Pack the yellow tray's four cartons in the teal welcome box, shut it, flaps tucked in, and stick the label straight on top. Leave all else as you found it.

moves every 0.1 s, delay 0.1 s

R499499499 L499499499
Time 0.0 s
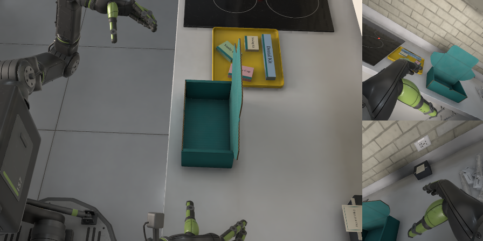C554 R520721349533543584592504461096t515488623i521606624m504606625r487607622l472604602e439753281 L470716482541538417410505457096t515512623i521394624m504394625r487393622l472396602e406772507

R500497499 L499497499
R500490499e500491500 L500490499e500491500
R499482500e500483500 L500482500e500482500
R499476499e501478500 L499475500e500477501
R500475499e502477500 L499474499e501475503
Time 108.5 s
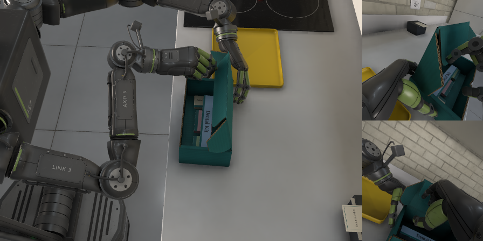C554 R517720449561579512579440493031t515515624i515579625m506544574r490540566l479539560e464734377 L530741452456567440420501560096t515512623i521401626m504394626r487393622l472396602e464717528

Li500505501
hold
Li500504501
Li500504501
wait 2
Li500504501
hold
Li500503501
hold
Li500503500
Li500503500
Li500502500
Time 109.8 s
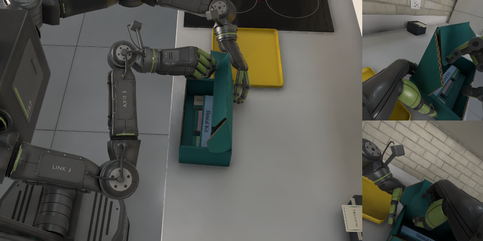C554 R517720449561578512579440493031t515515624i515579625m506544574r490540566l479539560e464734377 L530741452456567440420501560096t515512623i521401626m504394626r487393622l472396602e464717528

Li500503501
Li500504501
Ri500500501
Li500504501
Li500505501
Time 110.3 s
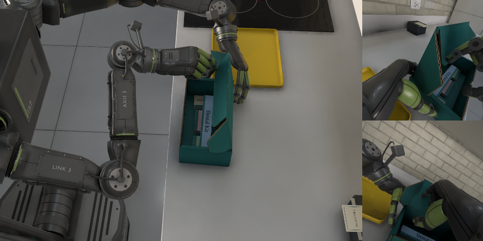C554 R517720449561578512579440493031t515515624i515579626m506544574r490540566l479539560e464734377 L530741452456567440420501560096t515512623i521400626m504394626r487393622l472396602e464717528

hold
hold
Ri499501499 Li500505501
hold
hold
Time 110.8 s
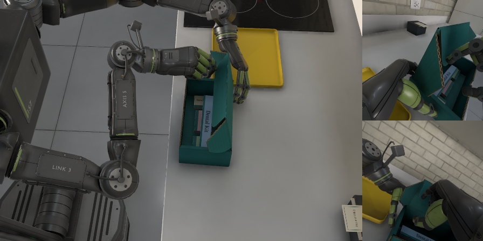C554 R517720449561578512579440493031t515515624i515577625m506544574r490540566l479539560e464734377 L530741452456567440420501560096t515512623i521401626m504394626r487393622l472396602e464717528

hold
Ri500502500 Li501505501
Li501506501
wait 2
Li500506502
Li500507502
hold
Li500506501
Ri500502501
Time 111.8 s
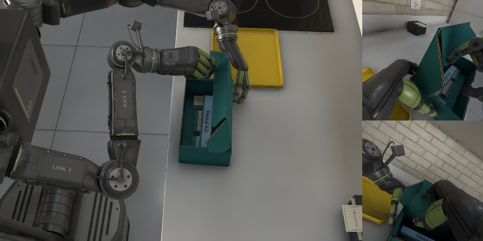C554 R517720449561578512579440493031t515515624i515578625m506544574r490540566l479539560e464734377 L530741452456567440420501560096t515512623i521402627m504394626r487393622l472396602e464717528

Li500505501
Li500504501
Ri500502500
hold
Li500504500
Li500503500
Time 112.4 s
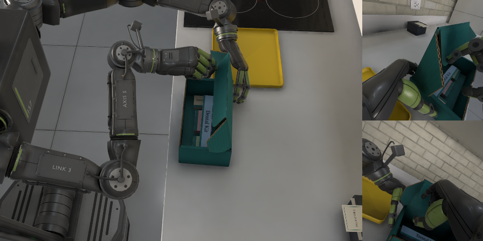C554 R517720449561578512579440493031t515515624i515579626m506544574r490540566l479539560e464734377 L530741452456567440420501560096t515512623i521402626m504394626r487393622l472396602e464717528

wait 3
Li500504501
Li500505501
hold
Ri499500499 Li500506502
hold
Li500507502
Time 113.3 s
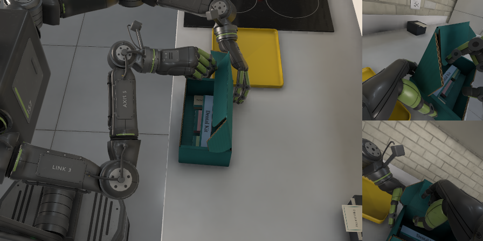C554 R517720449561578512579440493031t515515624i515578625m506544574r490540566l479539560e464734377 L530741452456567440420501560096t515512623i521402626m504394626r487393622l472396602e464717528

Li500505501
Ri500502501 Li500504500
Li500503500
Li500502500
hold
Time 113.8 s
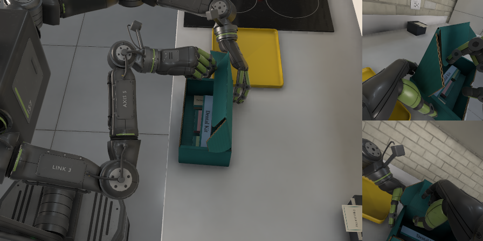C554 R517720449561578512579440493031t515515624i515579625m506544574r490540566l479539560e464734377 L530741452456567440420501560096t515512623i521402626m504394626r487393622l472396602e464717528

hold
hold
Li500504501
hold
Li500505501
Li500506501
hold
Li501505501
hold
hold
Li500505501
Li500506501
hold
hold
Ri500501500
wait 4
Ri499501500
hold
hold
hold
Ri500502500
hold
hold
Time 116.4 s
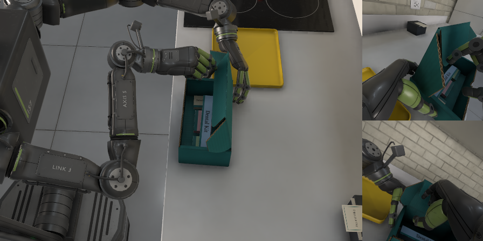C554 R517720449561578512579440493031t515515624i515578625m506544574r490540566l479539560e464734377 L530741452456567440420501560096t515512623i521403626m504394626r487393622l472396602e464717528

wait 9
Ri499502500
hold
hold
hold
hold
hold
hold
hold
Ri500502501
hold
hold
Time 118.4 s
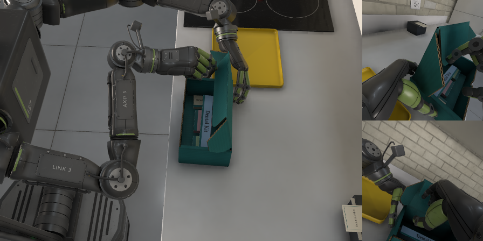C554 R517720449561578512579440493031t515515624i515579626m506544574r490540566l479539560e464734377 L530741452456567440420501560096t515512623i521403626m504394626r487393622l472396602e464717528

Ri500501500
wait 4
Ri500501499
hold
Li500506501
hold
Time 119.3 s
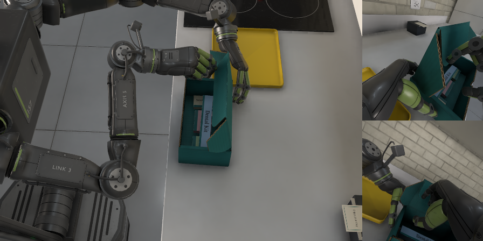C554 R517720449561579512579440493031t515515624i515578625m506544574r490540566l479539560e464734377 L530741452456567440420501560096t515512623i521403626m504394626r487393622l472396602e464717528

hold
hold
hold
Ri499501501
hold
hold
hold
hold
Ri500502500
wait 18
Ri499501499
hold
hold
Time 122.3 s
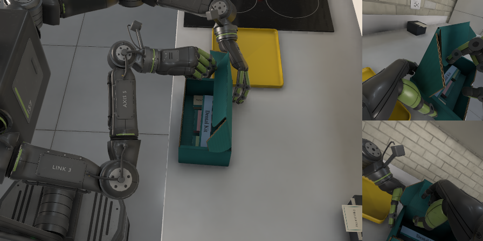C554 R517720449561578512579440493031t515515624i515578625m506544574r490540566l479539560e464734377 L530741452456567440420501560096t515512623i521403626m504394626r487393622l472396602e464717528

hold
R493497500i500502501
R486495500
R483493501
R483491501
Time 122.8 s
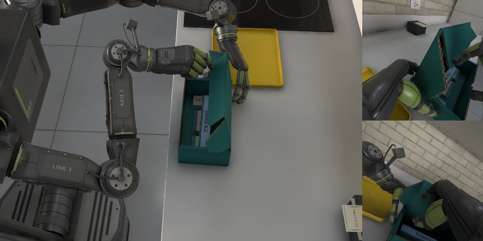C554 R513719449561579512579440493031t515515624i515579625m506544574r490540566l479539560e464734378 L530741452456567440420501560096t515512623i521405626m504394626r487393622l472396602e464717528

R484488500
R485486500
R486484500e504489506
R486482501i500499500e505486507 Li499502501
R485480501e506482506
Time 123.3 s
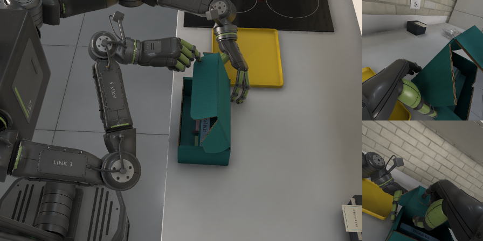C554 R505712450561579512579440493032t515515624i515579625m506544574r490540566l479539560e466729382 L530741452456567440420501560096t515512623i521407627m504394626r487393622l472396602e464717528

R483480499t500505500i500495500e507477502 L499498500i500501500
R480480494502499501500i500495500e508466492 L501495504i500499500
R479482486505499503500i500495500e509445472 L503492509i500497499
R484484469509499506500t500504500i500494500e504448451 L504489512i501491498
R491485454512499509500i500495500e495468439 L505489512i501489497
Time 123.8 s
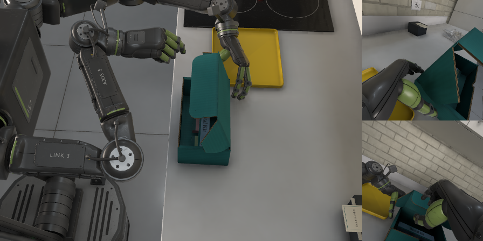C554 R496702444558580518582443489023t515520624i515573626m506544574r490540566l479539560e470708371 L531739456456566440420501560096t515512623i520403626m504394626r487393622l472396602e464715528

R494485448514498511500t500504500e486481433 L505489512i501491498e502496497
R495485447515498510500i500495499e478486431 L505487513e501494498
R497489448515498510500t501511498i502487497m500500498r500500498l500501498e472502435 L503489514501499500500e500493501
R500491448515498510500t500502499i500496499m500500499r500500499l500501500e468516442 L500486514501498499500e498492506
R506494448514498510500t499498501i499504501m500500501r500500501l500500501e464524446 L496483514502497498500
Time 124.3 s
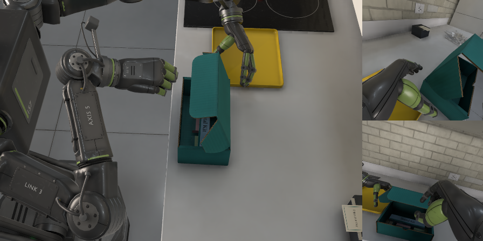C554 R494696417541580543591464479009t516529623i516562624m506544573r490540565l479540559e457705336 L534733463457567440419501559096t515512623i521394624m504394626r487393622l472396602e464712529

R512498448513498510500t499495501r500500501e462524455 L492480514504496498500
R517502450513498509500m500500501e463527464 L488477513504496498500
R521506452513499508500i500502500e466525473 L485477512502497499500
R524509454512499508500 L483478511502498499500
R526513458512499508500 L482479511502498499500
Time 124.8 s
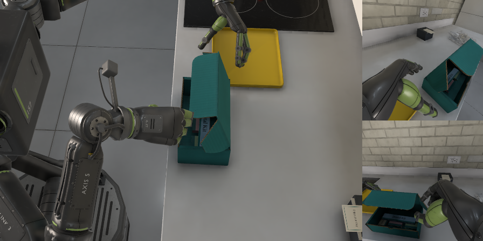C554 R503697391526573563596486476017t515524624i515569625m506544575r490540566l479539560e438718317 L528722470463572441416501554096t515512623i521394624m504394626r487393622l472396602e457706540

R527524472512499508500 L482481509502498499500
R526533488511499507500 L484483507502498499500
R521533499509499505500 L487487505501498500500
R514526503506500504500 L491491504501499500500
R506514503503500502500 L494495502
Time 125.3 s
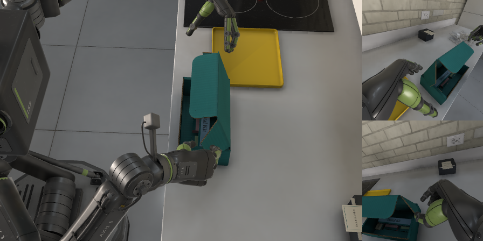C554 R515712384516562576597502477017t515524624i515569625m506544575r490540566l479539560e433728317 L521714474466574442414500550096t515512623i521394624m504394626r487393622l472396602e451703546

L497498500500500500500
L499499500
hold
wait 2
R499499501
R500498501
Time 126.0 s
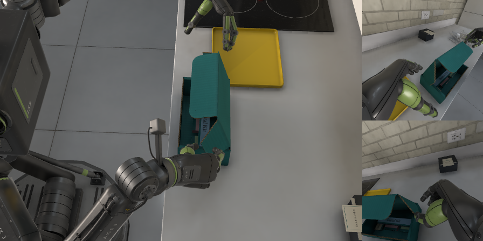C554 R515713385516562577597502477017t515524624i515569625m506544575r490540566l479539560e433728317 L520714474466574442414500550096t515512623i521394624m504394626r487393622l472396602e451703546

hold
R499499500
hold
hold
R500500505500494500500 L492499496502496499500
R501501510500488499500 L486499493504492498500
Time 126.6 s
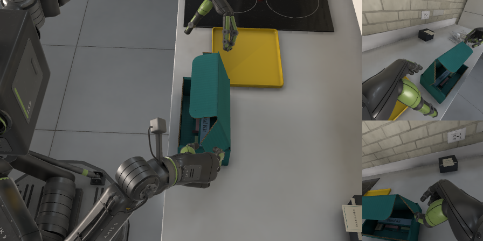C554 R516713385515562577598502478017t515524624i515569625m506544575r490540566l479539560e434729318 L520714474467574442413500550096t515512623i521394624m504394626r487393622l472396602e450703547

R500501513501486499500 L484499492505491497500
R500501513500486499500 L485499491505491498500
R501502511500486499500 L486500491505491499500
R500502510500488499500 L487500492505492498500
R496502510 L488501492
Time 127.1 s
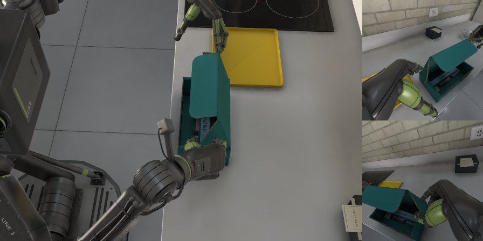C554 R516714392496562579600501505017t515524624i515569625m506544575r490540566l479539560e439730323 L513715469479581445406499534096t515512623i521394624m504394626r487393622l472396602e444700552

R492502511 L488501491e497497502
R490502512500500500500 L489502490e498496501
R491502512 L490502489e500498500
R493502512 L492502488500500500500
R495501511501499499500 L494502488500501499500
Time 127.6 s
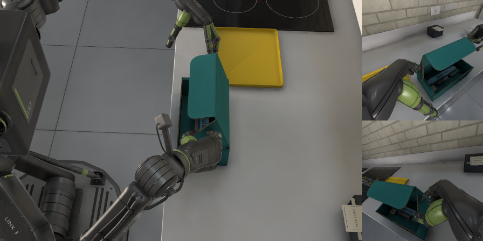C554 R512716398494562578600501507017t515524624i515569625m506544575r490540566l479539560e439732323 L508716465482582446405500531096t515512623i520394624m504394626r487393622l472396602e443698553

R496502509500499498500 L494504490500501498500
R495503507500500496500 L493505492500501497500
R491507504500500493500 L490511496500501494500i503501501
R487512501500500489500 L487517498499501490500
R486516500499500487500 L486521500499501488500
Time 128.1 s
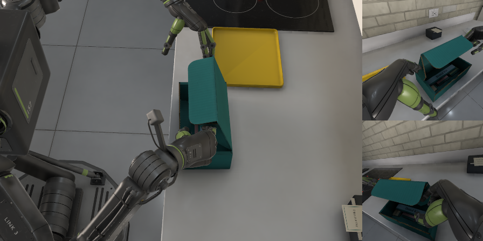C554 R510719401499562578599493508017t515524624i515569625m506544575r490540566l479539560e434736322 L505720462489583445405508531096t515512623i521394624m504394626r487393622l472396602e440701555

R486518500499500487500i499501501 L487522501499501487500
R489518500500500487500 L489522501500501487500
R491518499500500487500 L491522501500500488500
R492516498499500488500 L493520501499500489500i500502501
R494514499499500491500e483505495 L495517500499501491500
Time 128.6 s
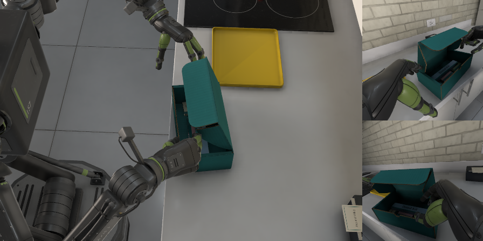C554 R504729401514562577595469508018t515524624i515570626m506544574r490540566l479539560e421743318 L500732462509582444410531531096t515512623i522394624m504394626r487393622l472396602e430707561

R496508500500500495500i500500499 L497509500500501495500
L499502500500500498500
L499499500
hold
Li499500500
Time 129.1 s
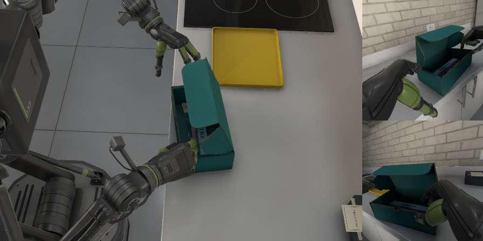C554 R503732401518561577592462508018t515524624i515570625m506544574r490540566l479539560e419744317 L499736462514581443412537531096t515512623i522395625m504394626r487393622l472396602e429708561

hold
Li499499500
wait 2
Li501498499
hold
Li501497499
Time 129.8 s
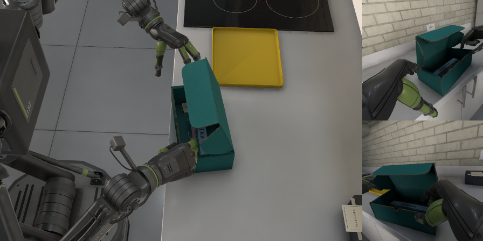C554 R503732401518561577592463508018t515524624i515570625m506544574r490540566l479539560e419744317 L499735462514581443412537531096t515512623i521397625m504394626r487393622l472396602e429708561

hold
Li501496498
Li501497499
Li501497499
hold
Li500498499
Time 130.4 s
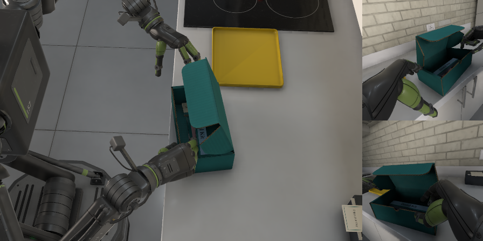C554 R503732401518561577592463508018t515524624i515570625m506544574r490540566l479539560e419744317 L499736462514581443412537531096t515512623i521393624m504394626r487393622l472396602e429708561

R498498498t500494500i500506500 L499499501t500488502i500506502m500507500r500507500l500505503
R492496494 L497499506t500483502i500513502m500512500r500512500l500509505
R486494489 L495499511t500485501i500512501m500511500r500511500l500509504
R485491484500499500500 L494498512t500490500i500509499m500511500r500511500l501509504
R488488480500498500500 L495498513t500491499i500509499m500512500r500511500l501508502
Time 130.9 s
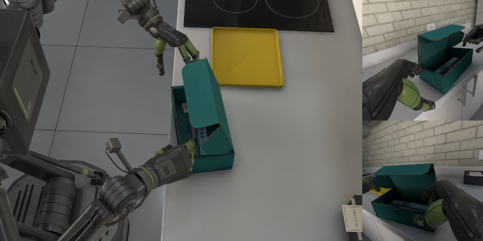C554 R500730398518561577592463508026t515519624i515575625m506544574r490540566l479539560e413740313 L498735466514581443412537531074t515495625i521407626m504406626r487405622l472406607e425707563

R493486476500498500500 L498498513499500501500t500490500i500511500m500512500r500511500l500510502
R497485475500497500500 L502496513498501501500t500495500i500511500m500510500r500510500
R499485474500496501500 L508493511497501502500t500497500i500505500m500505500r500505500l500505500
R502484475500495501500 L514490508495501503500t500501500i499500500m500501500r500504500l500504500
R509484477500494501500 L517488503494501503500t500491499i500504500m500503499
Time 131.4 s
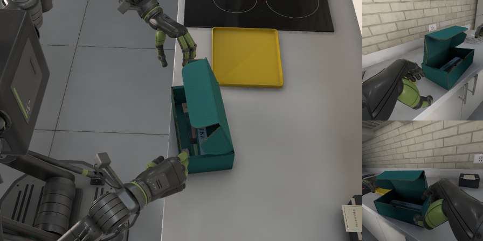C554 R497723385513561578592463513026t515518624i515576625m506544574r490540566l479539560e408732307 L500733472511579440412536531050t515486625i521420625m504421626r487420622l473418609e422706564

R516484480500492502500 L518487501494501503500t500501500i500501500m500501500
R522486486500491502500 L518487499494501503500t500490498i500507499m500504499
R526488492500490502500 L517487496494501503500t500502500i500500499m500499500
R529490495500490502500 L516488495494501503500i500499500m500499500
R529491497500490502500 L516487495494501503500e516498493
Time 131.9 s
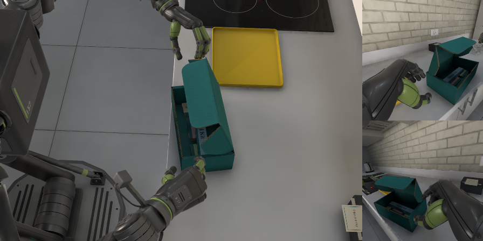C554 R507715376498561579590466528026t515518624i515576625m506544574r490540566l479539560e426733315 L509726471505572431410534529042t515481624i521424625m504423625r487422622l472420609e429707561

R529491500500490502500 L515487494494501503500
R529492502500491501500 L514486493495501503500
R528496508500492501500 L512487492495500503500
R525500514500494501500 L511487490495500502500
R521502519500496501500 L510487488495501502500
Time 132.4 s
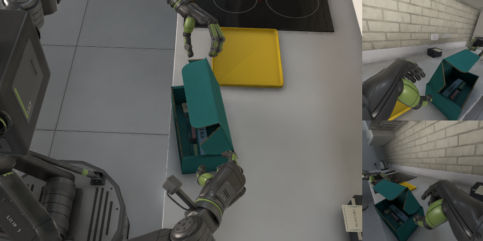C554 R523712378482560578584469544026t515518624i515576625m506544574r490540566l479539560e447727329 L518719467500565424409531527047t515484624i521422625m504422625r487422622l472420609e437707557

R518504521499497501500 L509487488496501502500
R514504520499498500500 L507489489497500501500
R510503516500499500500 L505491491498500501500
R505501508
R501500502500500500500
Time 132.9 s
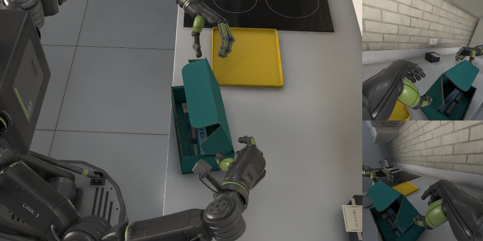C554 R531714388477560576582470548026t515518624i515576625m506544574r490540566l479539560e455725337 L522714461497560420408530526047t515484624i521422625m504422625r487422622l472420609e443706553

hold
hold
R496500504 L499499497
R494501508 L499500495
R492501509500500501500 L498500494500500501500
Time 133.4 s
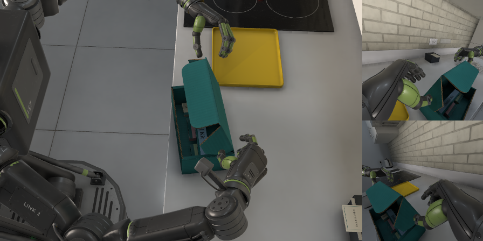C554 R531715389477561576582470548026t515518624i515576625m506544574r490540566l479539560e454726337 L522714460497560420408530526047t515484624i521422625m504422625r487422622l472420609e443706553

R493500508 L498499494
R493500508 L498498494
R494501508500499501500 L499499495
R495500508 L498500495
R496499508 L497500494499500501500
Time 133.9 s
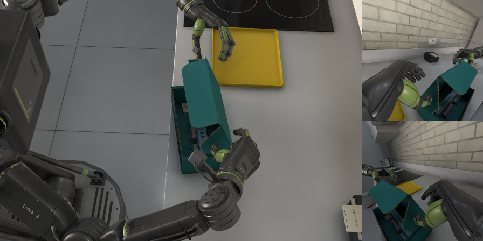C554 R528716394476560576582471549026t515518624i515576625m506544574r490540566l479539560e453728337 L522714458497560420408529526047t515484624i521422625m504422625r487422622l472420609e444706552

R498497507 L498498493
R500496506 L499497493500500500500
R500496506 L499497492
R499497506 L499498490
R499498507t501500500 L499498489
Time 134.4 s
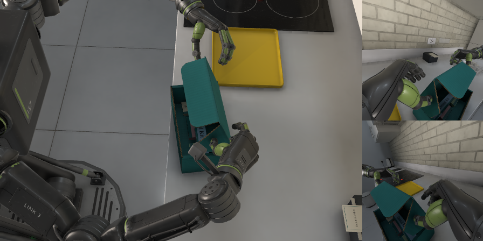C554 R528715397476560576582472549027t514517624i515576625m506544574r490540566l479539560e454728338 L521714454496560420408529526048t515485624i521422625m504422625r487422622l472420609e447705550

R499498508t502501500 L499499489
R499498509 L499499489
R499498509 L500499490
L499499493
L499499497
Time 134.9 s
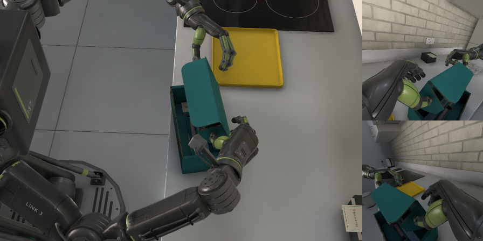C554 R528715401476560576582472549028t514517624i515576625m506544574r490540566l479539560e455729340 L522714449496560420408529526048t514485624i521422625m504422625r487422622l472420609e449704548

hold
Rt503502501 Lt502498500
R498499500t502501500i500496500 L498500499t502499500i500505500m500505500r500506500l500504500
R495501499501500498500t501500500 L495501500500499498500t501499500e497495502
R493503498501500497500i500496500 L492503502501498497500t501500500i500505500m500505500r500506500l500504500
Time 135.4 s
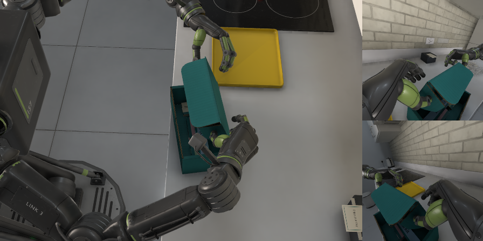C554 R528715401476560576582471549027t514517624i515574625m506544574r490540566l479539560e454729339 L521714448496560420408529526045t514485624i521425625m504425625r487425622l472422609e448703549

R491503497501500495500t502509499i501495499m500500499r500500499l500500499 L490503502501499495500t501498500i500499500m500499500r500504500l500506500
R490503497501500493500m500500498r500500498l500500498 L489503500501500493500t501492500i500502500m500500499
R489504497501500491500t501509499i500496499m500500497r500500498e488511490 L489505499501500491500m500500499
R489505497502500490500t501506500i500497500r500500498l501500498 L488506499501500489500t501493500i500504500m500502500r500502500l500502500
R488507497502500488500t501505500i500497500 L487507499501500488500t501495499i500503499m500503500r500503500l500503500
